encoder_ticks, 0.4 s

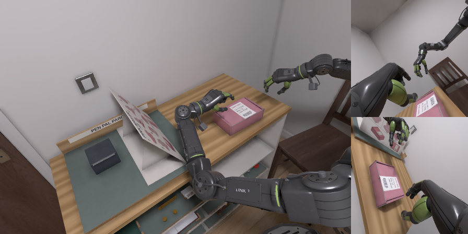R joints 79 40 -68 103 63 -57 8, 570 -78 175, 35 3 -94, 59 77 24, 41, tips 15 18 125, 24 74 126, 7 74 126, -10 40 66, -21 39 59. L joints 52 39 -28 69 134 -76 -73, 548 175 202, 13 -79 -60, -6 59 -80, 24, tips 14 -20 125, 15 -75 126, 7 -43 74, -10 -40 66, -21 -39 59. Torso joints 383. Base. Camera -82 569 785, 74 -17 -66, -33 -94 -12
2945,2503,1271,3215,2764,1399,2134,41,15,18,125,24,74,126,7,74,126,-10,40,66,-21,39,59,2635,2494,1734,2838,3574,1184,1214,24,14,-20,125,15,-75,126,7,-43,74,-10,-40,66,-21,-39,59,383,0,0,2048

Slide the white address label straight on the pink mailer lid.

2927,2438,1247,3221,2603,1343,2303,7,15,36,124,24,57,126,7,57,126,-10,40,66,-22,39,60,2677,2460,1664,2837,3479,1213,1251,0,15,-36,124,16,-57,126,7,-43,74,-10,-40,66,-21,-39,59,383,0,0,2048
